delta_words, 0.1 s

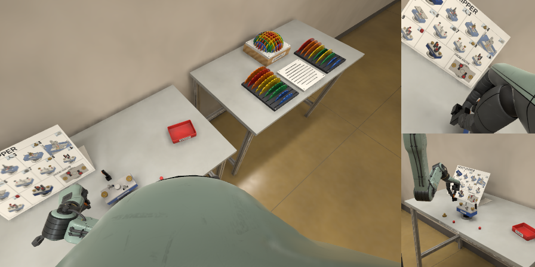R -494 831 175, -2 100 4, -56 -5 83, 1, tips 19 41 148, 22 69 150, 8 54 76, -13 51 68. Base. Camera 988, 0 85 53, 100 0 0

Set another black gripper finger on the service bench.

R left 7 down 49 near 7 tipaway 0 close 1t502512496i502489496m500500500r500500500 B500500500
